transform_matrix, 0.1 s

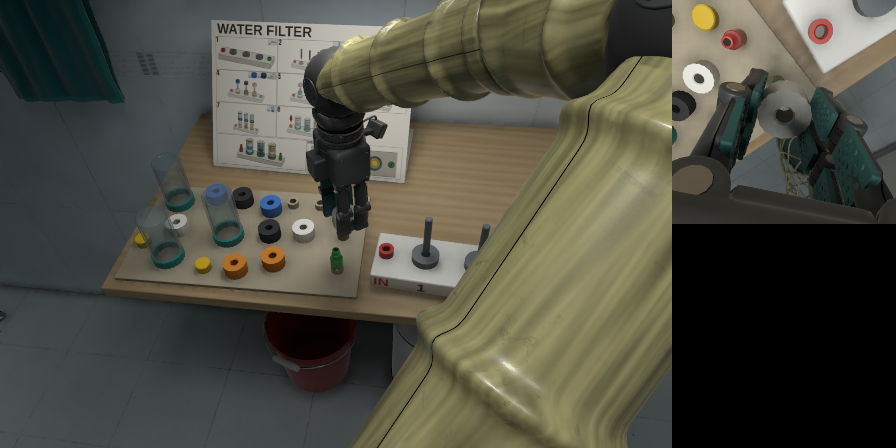R 698 -90 144, -1 0 -100, -68 -73 0, 39. Base. Camera 159 -322 722, 63 29 -72, 36 -93 -6
matrix: 0.733 -0.680 -0.009 0.698 -0.680 -0.733 0.004 -0.090 -0.009 0.003 -1.000 0.144; gripper: 0.039
base: 0.000 0.000 0.000

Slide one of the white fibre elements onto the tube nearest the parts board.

matrix: 0.784 -0.621 -0.008 0.714 -0.621 -0.784 0.004 -0.140 -0.009 0.002 -1.000 0.159; gripper: 0.036
